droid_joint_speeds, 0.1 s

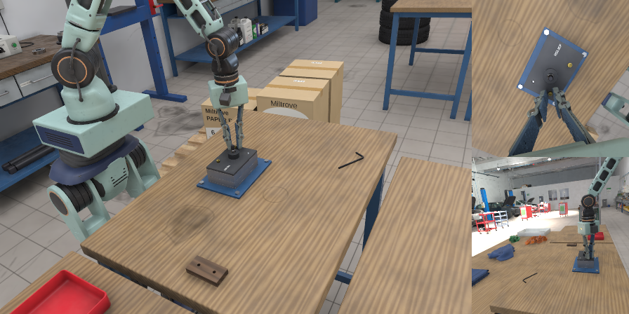R joints -40 28 -20 121 17 34 54, 402 157 962, -1 0 -100, -72 -69 1, 15. Torso joints 438. Base. Camera 928 -589 1477, -49 69 -53, 85 52 -11

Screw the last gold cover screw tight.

[0.44, -0.02, 0.51, -0.04, -0.41, 0.01, -1.63, 0.89, 0.000, 0.000, 0.000, 0.00]
